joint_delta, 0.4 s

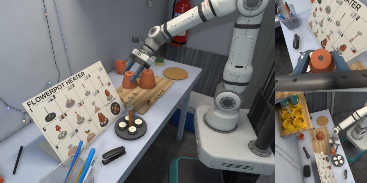R joints 16 -2 125 58 46 82, 519 11 1052, 53 48 -70, 68 -73 1, 57. Torso joints 410. Camera 366 763 1500, 12 -81 -57, -99 -15 0

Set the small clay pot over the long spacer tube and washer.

R404490509499495507491
